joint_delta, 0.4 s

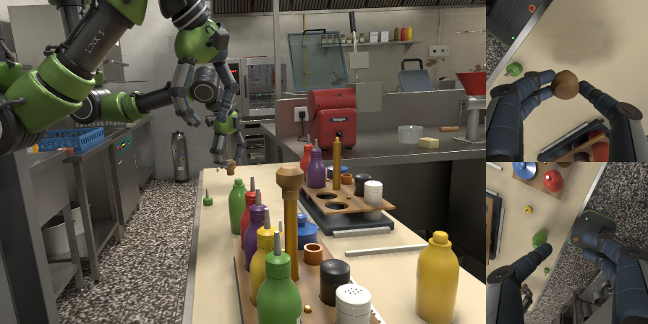R joints 7 -5 140 22 -100 155, 415 -221 1184, 0 0 -100, -88 -47 0, 38, tips 0 -28 145, 12 27 147, -12 26 146. L joints -18 -4 107 -33 -80 -124, 471 159 1010, 0 0 -100, 78 63 0, 27, tips 0 21 145, 12 -22 147, -12 -23 146. Torso joints 827. Base. Camera 415 -814 1238, 9 97 -23, 99 -11 -5

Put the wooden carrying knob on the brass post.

R500499501500500500500t500500500i500500500m500500501 L459649437490404492486t500486495i500514496m500513496 B500500500
